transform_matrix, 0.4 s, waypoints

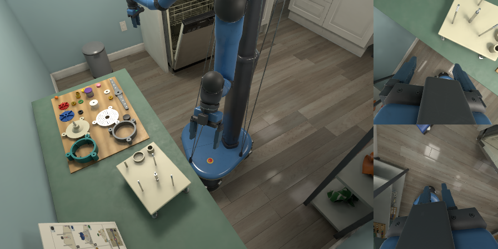R 394 -718 65, 0 0 -100, -65 -76 0, 30. L 253 496 199, 25 40 -88, 66 -73 -15, 94. Base. Camera 418 988 930, -13 -62 -78, -97 25 -4
right matrix: 0.758 -0.652 0.003 0.394 -0.652 -0.758 -0.002 -0.718 0.003 0.000 -1.000 0.065; gripper: 0.030
left matrix: 0.707 0.663 0.245 0.253 0.550 -0.734 0.400 0.496 0.445 -0.148 -0.883 0.199; gripper: 0.094
base: 0.000 0.000 0.000

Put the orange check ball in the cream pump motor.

right matrix: 0.758 -0.652 0.001 0.394 -0.652 -0.758 -0.002 -0.717 0.003 0.001 -1.000 0.064
left matrix: 0.707 0.663 0.245 0.254 0.550 -0.734 0.399 0.497 0.444 -0.148 -0.884 0.198
base: 0.023 0.005 0.115
